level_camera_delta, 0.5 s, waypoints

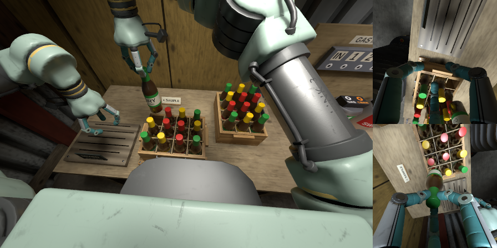R -142 243 382, 0 100 0, -76 0 -65, 19, tips 0 -18 144, 11 7 143, -20 10 145. L -299 379 266, 0 100 0, -65 0 76, 50, tips 0 33 146, 28 -16 146, -28 -17 147. Base. Camera 628, 0 82 57, 100 0 0

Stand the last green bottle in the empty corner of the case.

R490561499501500500485t498521488i479494488m534477470 L501500500500501500501t500501500i499500500m499500500 B500500500
